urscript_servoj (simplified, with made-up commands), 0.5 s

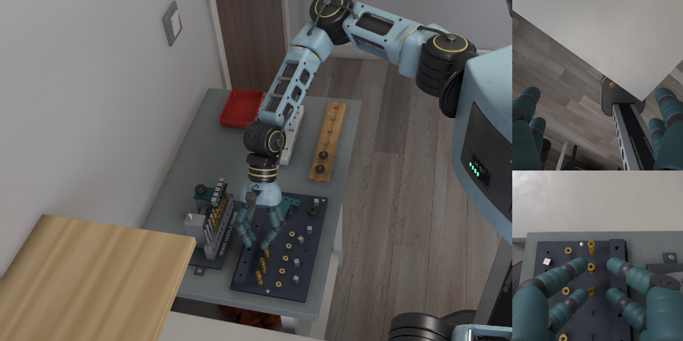R joints 94 75 -121 111 -81 33 -120, 475 -249 85, 33 46 -82, 82 -58 0, 18, tips 19 -17 131, 19 17 131, -19 17 131, -19 -18 131. L joints 150 46 -147 109 -56 75 -52, 443 260 285, 0 0 -100, 0 -100 0, 112, tips 19 66 131, 19 -66 131, -19 -66 131, -19 66 131. Torso joints 779. Base. Camera 628 460 1072, -16 -66 -73, -93 35 -11
right: servoj([1.6458, 1.3097, -2.1052, 1.9323, -1.4087, 0.5686, -2.0939])
right: rq_move(214)
right: set_thumb([0.019, -0.017, 0.131])
right: set_index([0.019, 0.017, 0.131])
right: set_middle([-0.019, 0.017, 0.131])
right: set_ring([-0.019, -0.018, 0.131])
left: servoj([2.6246, 0.8080, -2.5629, 1.8955, -0.9687, 1.3094, -0.9146])
left: rq_move(0)
left: set_thumb([0.019, 0.066, 0.131])
left: set_index([0.019, -0.066, 0.131])
left: set_middle([-0.019, -0.066, 0.131])
left: set_ring([-0.019, 0.066, 0.131])
set_torso([0.779])
set_base([0.000, 0.000, 0.0000])

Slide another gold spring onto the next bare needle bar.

right: servoj([1.5820, 1.2737, -2.1252, 1.9152, -1.4447, 0.4886, -2.0797])
right: rq_move(213)
right: set_index([0.019, 0.018, 0.131])
right: set_middle([-0.019, 0.018, 0.131])
left: servoj([2.6254, 0.8088, -2.5631, 1.8966, -0.9690, 1.3093, -0.9142])
set_base([0.000, 0.000, -0.0002])
